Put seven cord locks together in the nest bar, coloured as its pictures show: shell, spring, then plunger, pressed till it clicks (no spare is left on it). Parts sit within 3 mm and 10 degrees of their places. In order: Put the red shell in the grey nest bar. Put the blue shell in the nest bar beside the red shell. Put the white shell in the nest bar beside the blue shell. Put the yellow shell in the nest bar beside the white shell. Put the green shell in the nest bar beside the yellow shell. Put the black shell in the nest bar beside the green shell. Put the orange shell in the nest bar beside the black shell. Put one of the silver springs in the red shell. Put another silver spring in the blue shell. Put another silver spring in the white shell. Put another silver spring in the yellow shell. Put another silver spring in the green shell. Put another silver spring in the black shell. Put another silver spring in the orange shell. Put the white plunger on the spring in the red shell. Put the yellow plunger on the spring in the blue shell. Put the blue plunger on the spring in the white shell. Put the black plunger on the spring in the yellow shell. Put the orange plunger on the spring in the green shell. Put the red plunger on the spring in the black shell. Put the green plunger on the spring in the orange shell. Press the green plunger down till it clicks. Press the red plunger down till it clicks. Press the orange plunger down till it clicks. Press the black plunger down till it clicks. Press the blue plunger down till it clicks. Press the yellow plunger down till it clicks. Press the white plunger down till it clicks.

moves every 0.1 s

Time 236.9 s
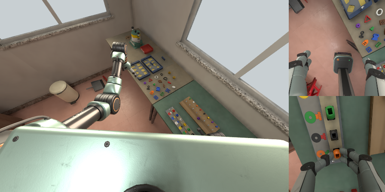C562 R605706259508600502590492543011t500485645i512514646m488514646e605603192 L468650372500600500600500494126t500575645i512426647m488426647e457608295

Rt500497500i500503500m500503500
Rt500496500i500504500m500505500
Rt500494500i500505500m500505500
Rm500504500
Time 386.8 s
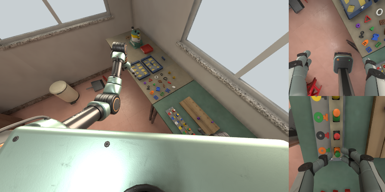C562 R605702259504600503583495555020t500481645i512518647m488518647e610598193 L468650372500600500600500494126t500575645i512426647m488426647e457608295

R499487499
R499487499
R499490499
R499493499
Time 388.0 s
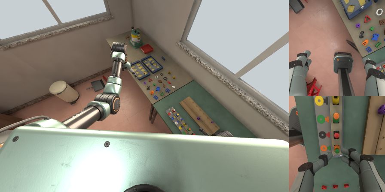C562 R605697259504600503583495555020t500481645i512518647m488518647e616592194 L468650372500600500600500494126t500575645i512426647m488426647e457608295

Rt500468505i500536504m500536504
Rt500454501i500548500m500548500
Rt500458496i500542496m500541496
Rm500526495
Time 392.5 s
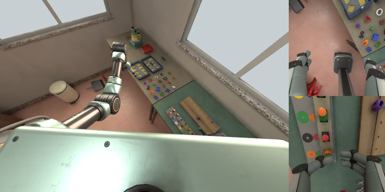C562 R610704263515598509584482552010t500486628i512514630m488514630e606601192 L468650372500600500600500494126t500575645i512426647m488426647e458608295

R500507497t500498502
R501508497t500497503
R503510497t500496505
Rt500495506
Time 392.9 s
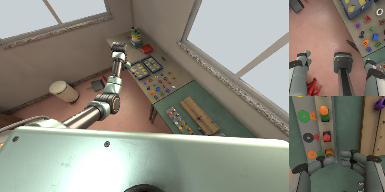C562 R610705262514599509584483552008t500488625i512514630m488514630e606602193 L468650373500600500600500494126t500575645i512426647m488426647e458608296

R504508498t500494507
R504508498t500493508
Rt500492509
Rt500491510
Rt500490510
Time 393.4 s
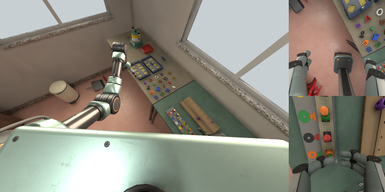C562 R610705263514599509584483552008t500489625i512514630m488514630e607602193 L468650373500600500600500494126t500575645i512426647m488426647e459608296

Rt500489511
R504508498t500488511
R504506499t500487511
R504504499t500486511
R504503500t500486511
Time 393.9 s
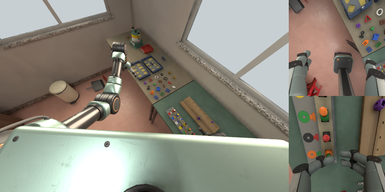C562 R610705263514599509584483552009t500487628i512514630m488514630e607601193 L468650373500600500600500494126t500575645i512426647m488426647e458608296

R503503500t500486510
R502503499
R501503499
R500502499
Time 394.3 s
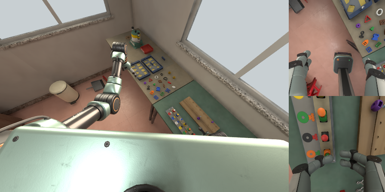C562 R611704263514599509584483552013t500484631i512514630m488514630e608600193 L468650373500600500600500494126t500575645i512426647m488426647e458608296

R500502499
R500502499t500490506
R499501499t500491505
R499501498t500492504
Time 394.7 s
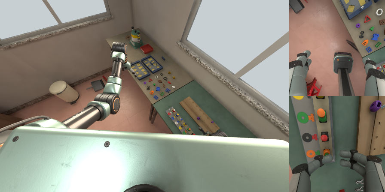C562 R610703263515599509584483552014t500482633i512514630m488514630e608600193 L468650373500600500600500494126t500575645i512426647m488426647e458608296

R499500498t500493503
R499499498t500495503
R499498498t500496502
R499496498t500499500
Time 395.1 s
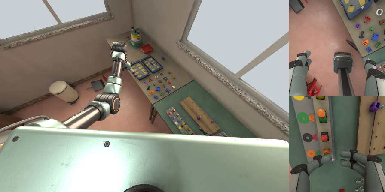C562 R610702263515598509584483552017t500479634i512514630m488514630e608599192 L468650372500600500600500494126t500575645i512426647m488426647e458608295

R498495501t500500499
R495494506t500504497
R489495513t500506496
R483498521
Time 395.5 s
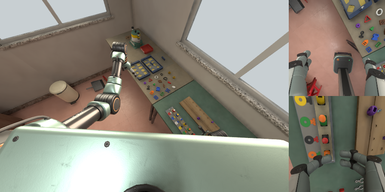C562 R608701266515598509584482551015t500481632i512514630m488514630e607601193 L468650372500600500600500494126t500575645i512426647m488426647e457608295

R483501522
R488505515t500502499
R494506507t500501499
R498506502
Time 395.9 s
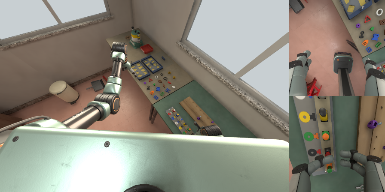C562 R604702272515598509584482551012t500485630i512514630m488514630e599609196 L468650372500600500600500494126t500575645i512426647m488426647e458608295

R500506499
R500506497
R499506497
R500507497
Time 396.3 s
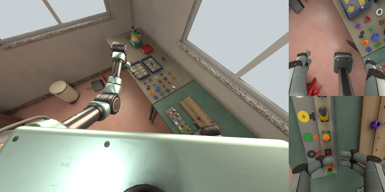C562 R603704273515598509584482552010t500487627i512514630m488514630e597611196 L468650372500600500600500494126t500575645i512426647m488426647e458608295

R501508497t500497503
R502510497t500496505
R503510497t500495506
Rt500493508
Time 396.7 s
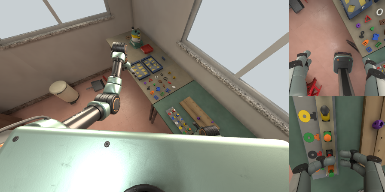C562 R604706272514599509584483552007t500489624i512514630m488514630e598611197 L468650373500600500600500494126t500575645i512426647m488426647e458608296

Rt500492509
Rt500491509
Rt500490510
R504509497t500489511
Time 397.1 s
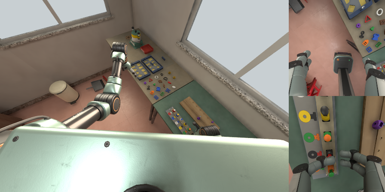C562 R604705273514599509584483552007t500489625i512514630m488514630e598611197 L468650373500600500600500494126t500575645i512426647m488426647e458608296

Rt500488511
R503508497t500487511
R504506498t500486512
R504505499t500485512
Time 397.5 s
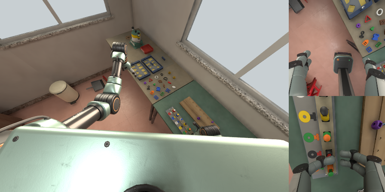C562 R604705273514599509584483552008t500488626i512514630m488514630e599611197 L468650373500600500600500494126t500575645i512426647m488426647e458608296

R503504499
R502503499t500485510
R502503498
R501503498
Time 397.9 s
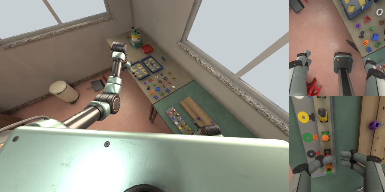C562 R604704273515599509584483552012t500484631i512514630m488514630e599610197 L468650373500600500600500494126t500575645i512426647m488426647e458608296

R500503498
R500503498
R499502498t500490506
R499501498
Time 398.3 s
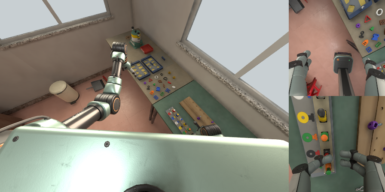C562 R604703273515598509584483552014t500482633i512514630m488514630e599610197 L468650372500600500600500494126t500575645i512426647m488426647e458608295

R499501498t500492504
R499501498
R499500497t500494502
R499499497t500496501
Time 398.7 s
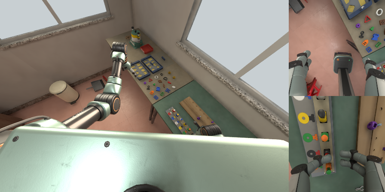C562 R604703273515598509584483552017t500479634i512514630m488514630e599610196 L468650372500600500600500494126t500575645i512426647m488426647e458608295

R500497498t500499500
R498495501t500501499
R495494506t500505497
R490495513t500506496
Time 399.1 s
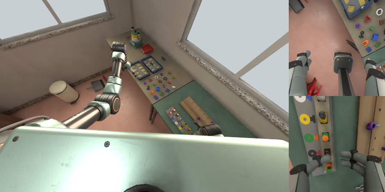C562 R603701273515598509584483552018t500478634i512514630m488514630e599610197 L468650372500600500600500494126t500575645i512426647m488426647e457608295

R484498521t500506496
R484501523
R488504516t500502499
R494506507
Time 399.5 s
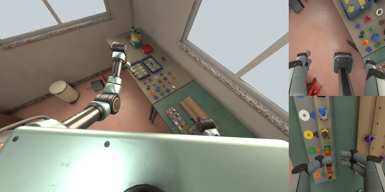C562 R598702282515598509584482551012t500484629i512514630m488514630e591617202 L468650372500600500600500494126t500575645i512426647m488426647e458608295

R498507501
R499506499
R500505498
R500506497
